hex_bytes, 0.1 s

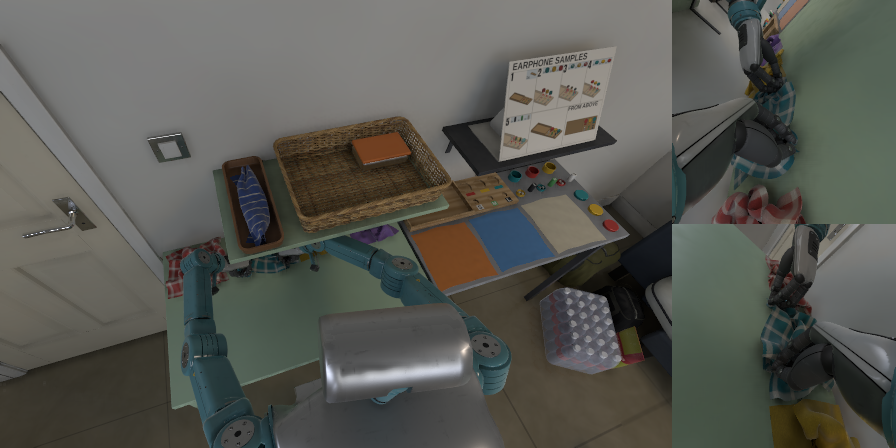R -108 1081 595, -5 100 7, -98 -7 19, 0, tips 14 48 120, 22 51 124, 4 51 122. L -264 1081 538, 1 100 6, -80 5 -60, 0, tips 16 -43 122, 24 -54 125, 4 -53 123. Base. Camera 1095, 5 81 58, 100 -6 0

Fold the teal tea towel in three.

8147F07E68088187F3FFF8028117FB8008008008008008008148047E57FD80B800FFF800800800800800800800800800800800800
